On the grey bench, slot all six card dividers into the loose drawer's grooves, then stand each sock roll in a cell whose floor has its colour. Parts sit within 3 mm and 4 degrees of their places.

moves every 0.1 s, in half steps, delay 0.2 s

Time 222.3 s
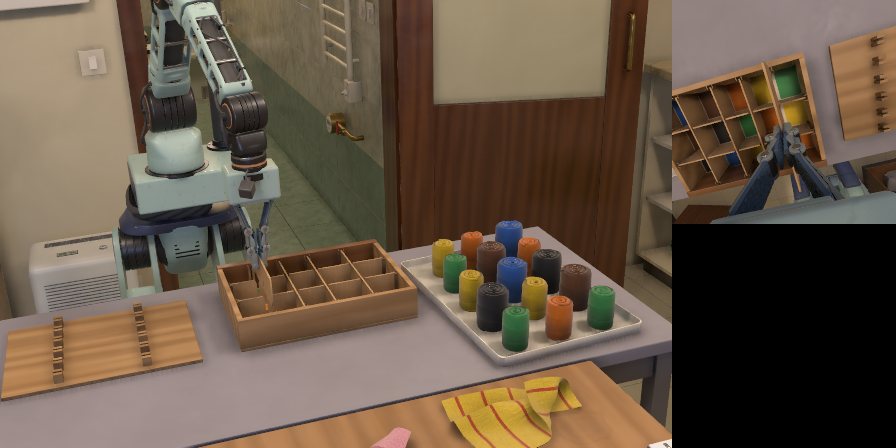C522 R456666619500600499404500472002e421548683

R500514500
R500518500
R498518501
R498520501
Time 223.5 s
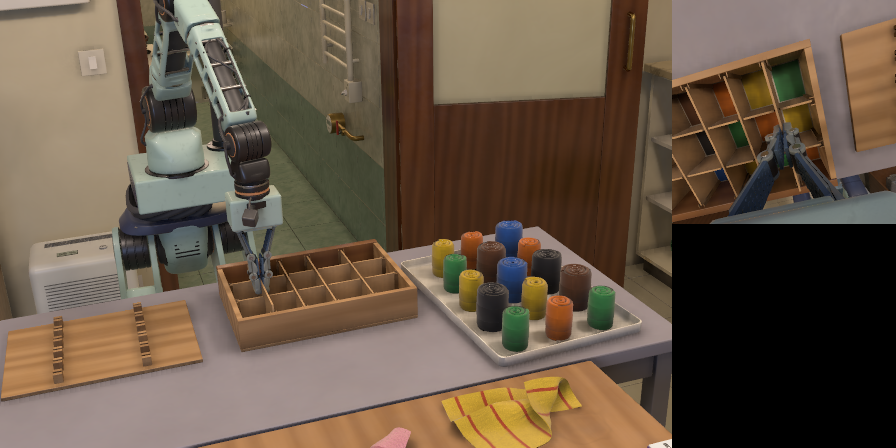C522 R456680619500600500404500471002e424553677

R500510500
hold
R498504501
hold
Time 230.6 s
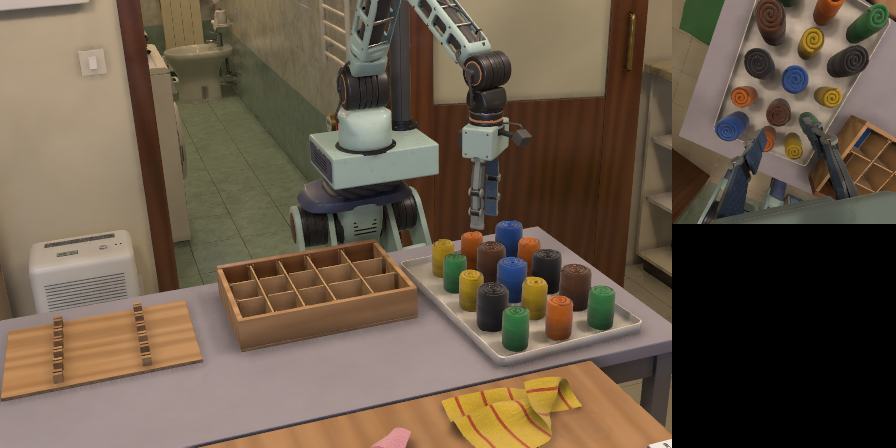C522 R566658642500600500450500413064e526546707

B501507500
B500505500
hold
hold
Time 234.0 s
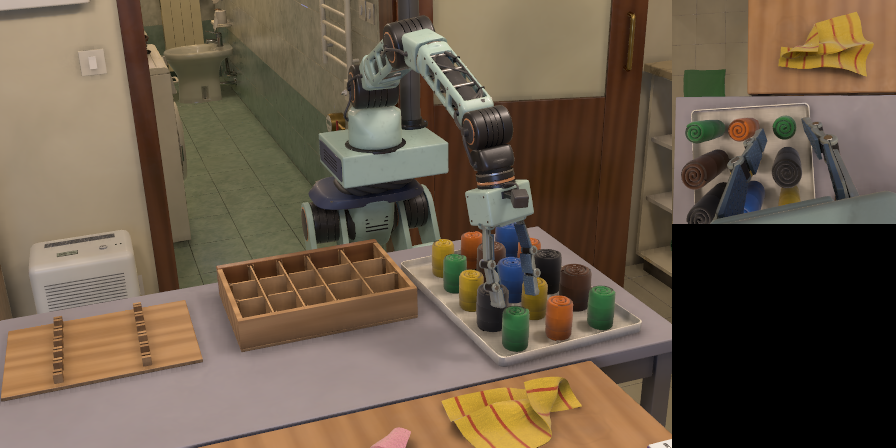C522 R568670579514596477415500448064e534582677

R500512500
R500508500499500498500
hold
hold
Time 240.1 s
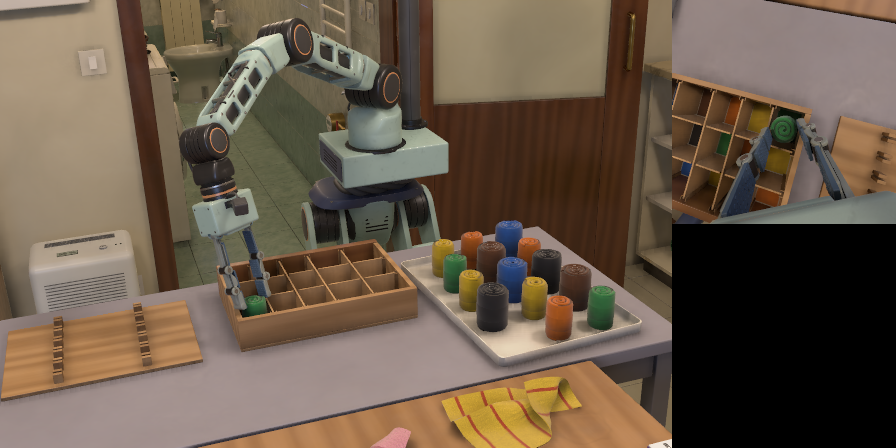C522 R453674600522596481431501427046e471581690

hold
R500504500500500500511
hold
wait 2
R500490500
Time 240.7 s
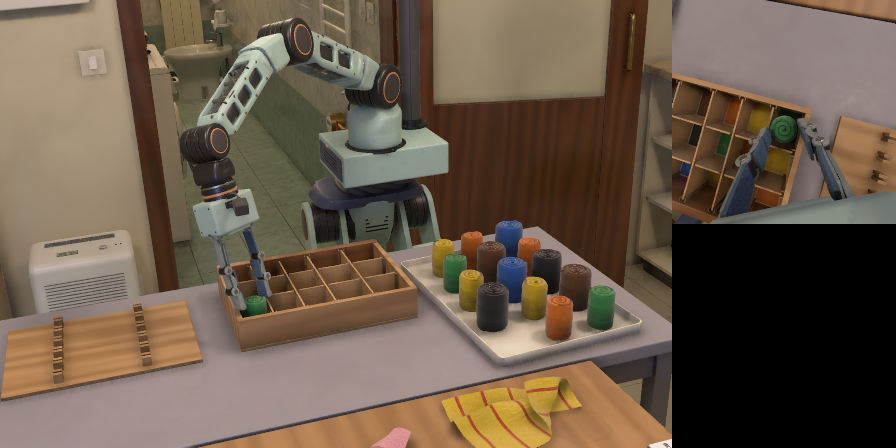C522 R453675600521596481431501427053e471581690

R500476500
R507460500500500500506
R522450498
R551454494
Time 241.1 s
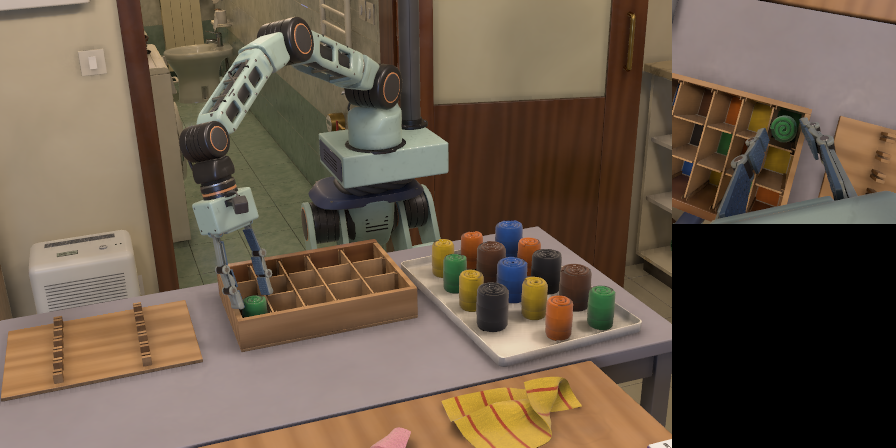C522 R453673600521596481431501427057e472580690

R582470490500502500500
R602486489
R611496490501502502500
R608500490501504502500
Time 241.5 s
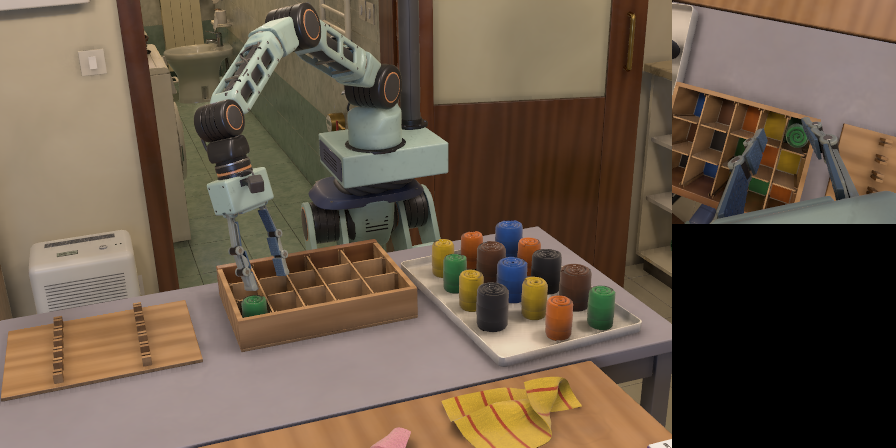C522 R460664599521596480431501428063e477573692

R609500489
R612500489501504497500
R611500490
R609498489500502500500
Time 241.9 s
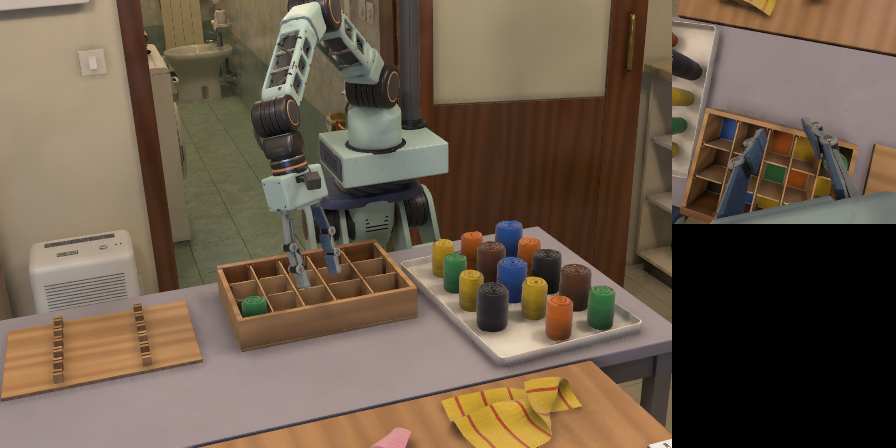C522 R487663597520596480429500430063e489566691

R612500489500504500500
R612500489500504500500
R609500489
R611500488500502500500
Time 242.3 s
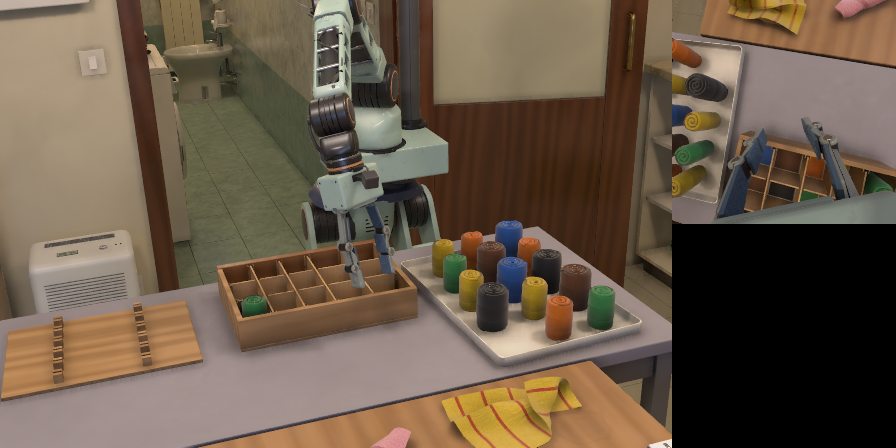C522 R511663594520596480427501432063e500563689

R611500488500504500500
R612500489500504500500
R609500489500504500500
R609500489500504500500
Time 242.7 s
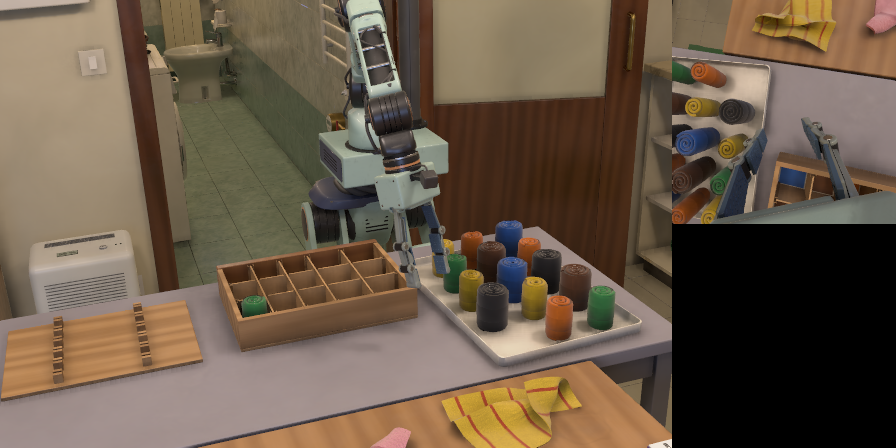C522 R532663592519596480426500433063e513564687

R609500489
R611500490498502501500
R612502489498504501500
R605502489
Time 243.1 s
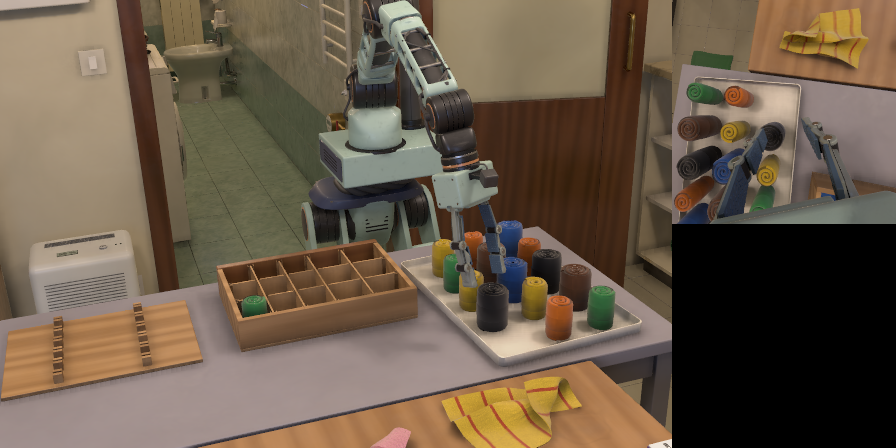C522 R559663589518596479424500435063e526568684

R596504490499502498500
R571510492
R546514494
R524514496
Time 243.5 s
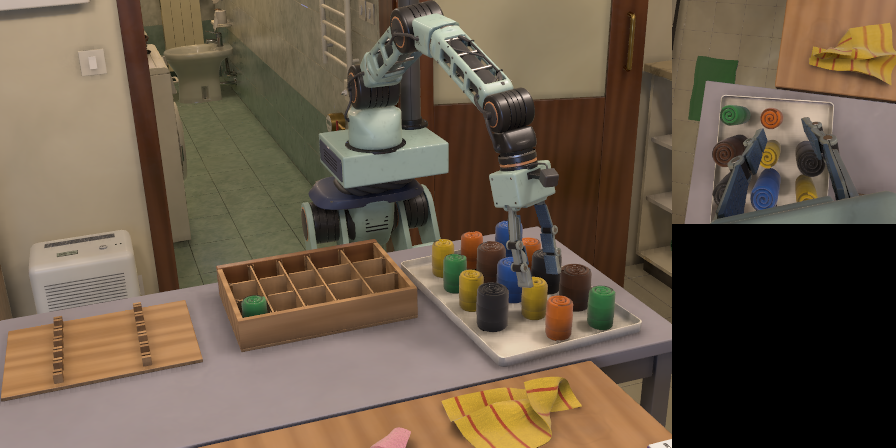C522 R582664587517596479422500437063e539576681

R509512499
R503506501
R501504502
R500504500
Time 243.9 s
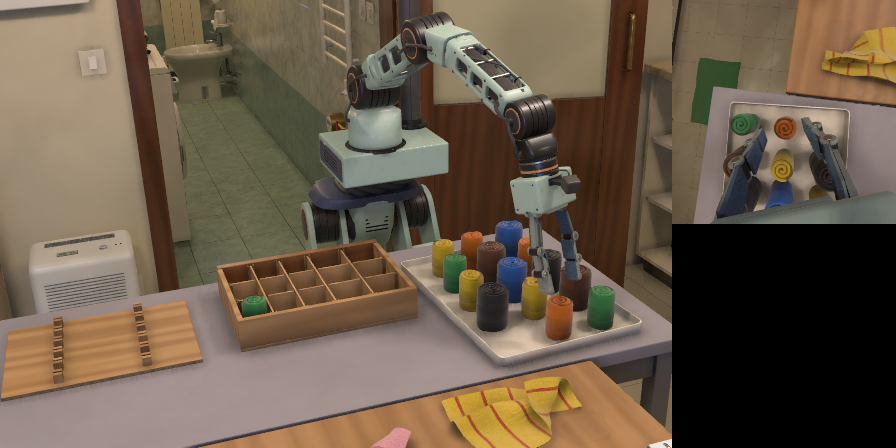C522 R589667586517596479422500437063e543580680

hold
hold
hold
R498512501
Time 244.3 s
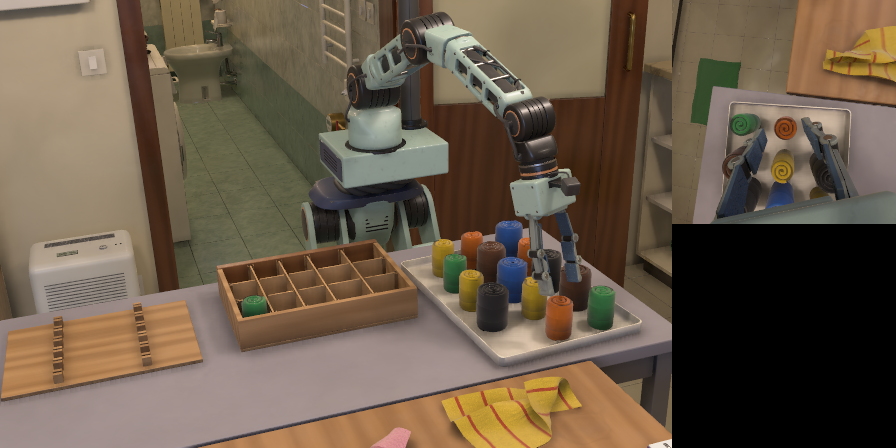C522 R589667586517596478422500437063e543580680

R498526501
R498532501
R498528501
R500520500
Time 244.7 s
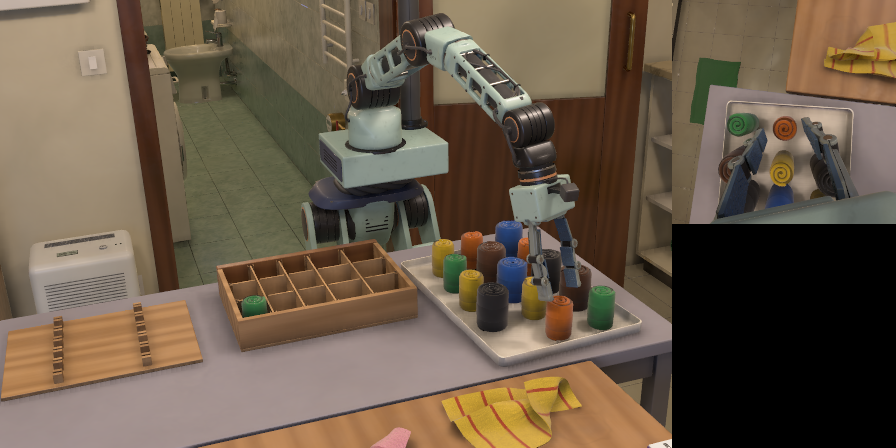C522 R589670586518596478422500437063e543581679

R500512500
R500506500
R500504500
hold
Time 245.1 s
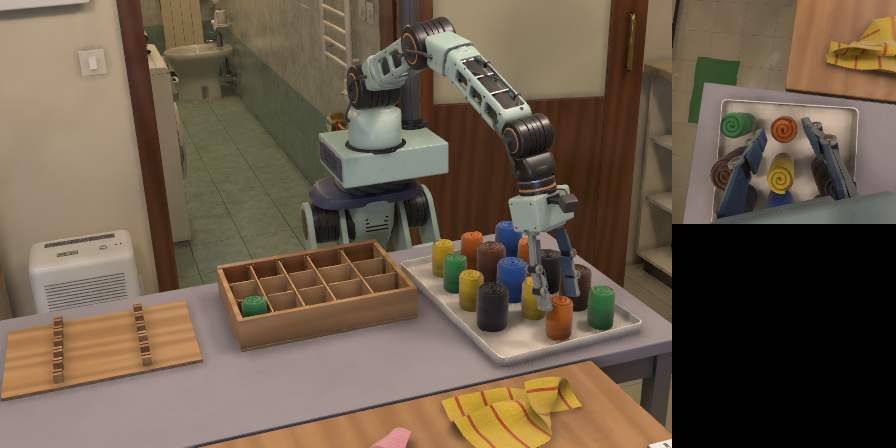C522 R589675587518596478422500437063e543583679

hold
R500500500500500500478
hold
hold
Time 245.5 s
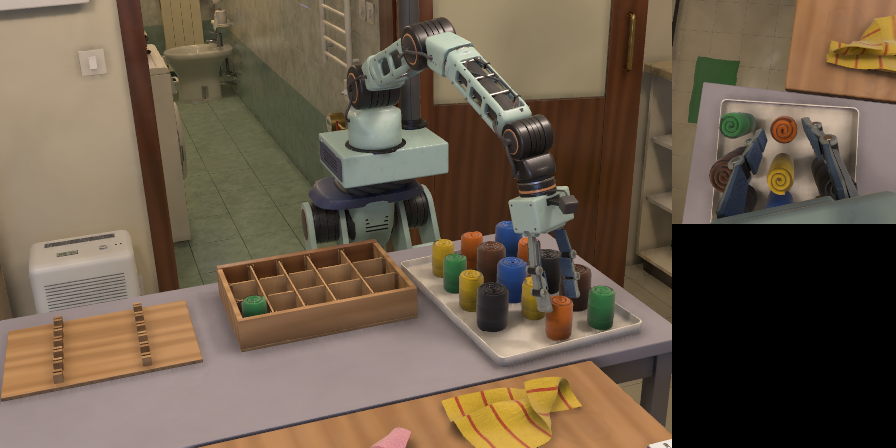C522 R589675586518596478422500437063e543583678

hold
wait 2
R500496500
R500484500
R500466500
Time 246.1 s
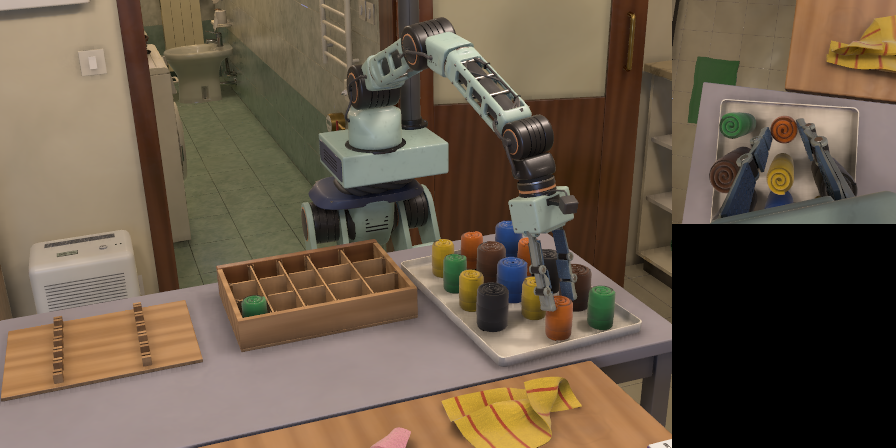C522 R589675586518596478422500437046e543583678

R500440500
R499418498
R488410503
R471418507503498501500
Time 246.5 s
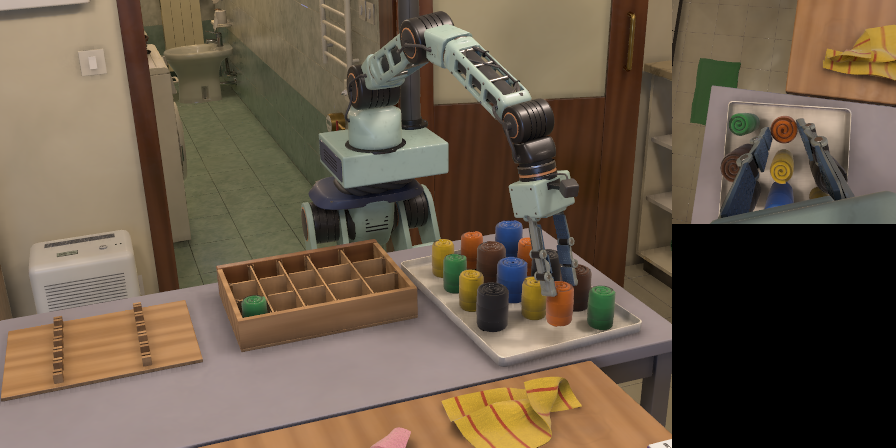C522 R589666586518596478422500437046e543580680

R443440511502494499500
R416464514500492500500
R399484517500490500500
R394494521500488500500
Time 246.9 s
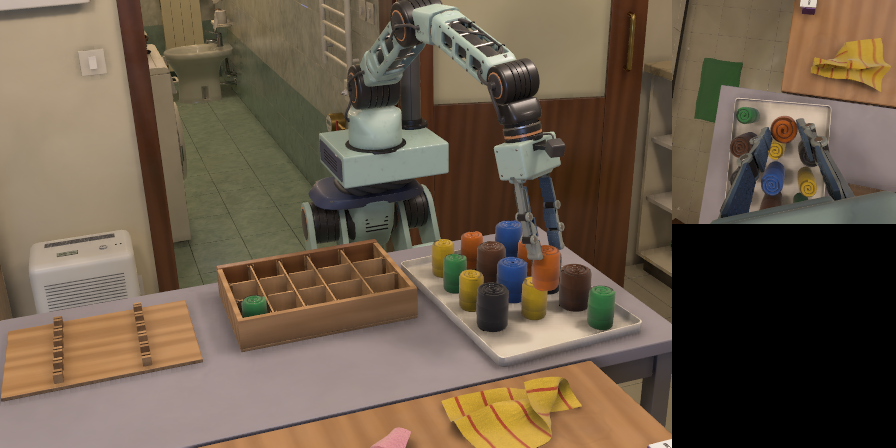C522 R580650588518596479424500435046e538572683

R394502521503488501500
R392500520503488501500
R393500522500488500500
R393500522500488500500
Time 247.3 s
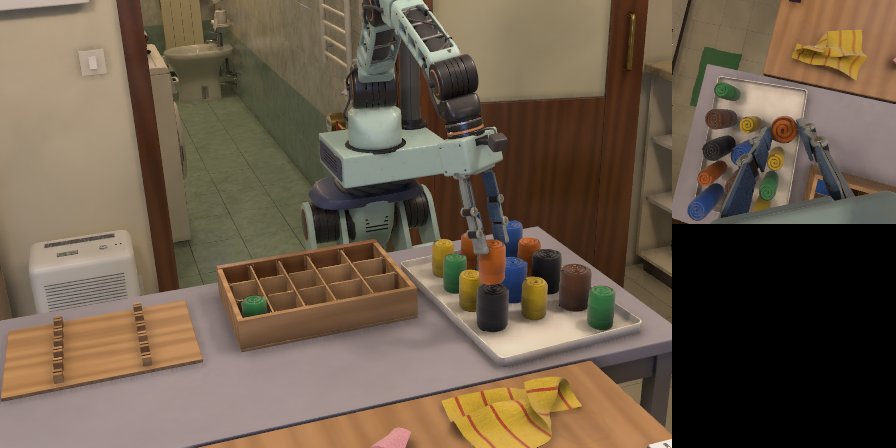C522 R557649593520596481430500429046e524562688

R393500522501486502500
R393500519501486502500
R392500520500488500500
R393500522502488499500
